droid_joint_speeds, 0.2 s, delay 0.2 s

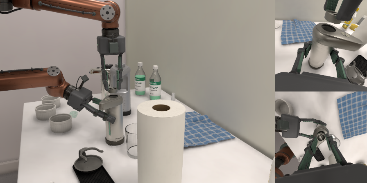R joints 111 -5 123 105 82 79 -106, 564 -401 247, 0 0 -100, 50 -87 0, 35. L joints 60 -9 -51 51 91 -39 125, 565 -399 119, 0 -91 -41, -100 0 0, 68. Torso joints 529. Camera -337 -697 531, 93 20 -32, 21 -98 -1

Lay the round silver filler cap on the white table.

[-0.16, 0.23, -0.10, -0.56, -0.05, 0.10, 0.74, 0.77, 0.00, 0.00, 0.00, 0.00, 0.00, 0.00, 0.00, 0.25, 0.000]
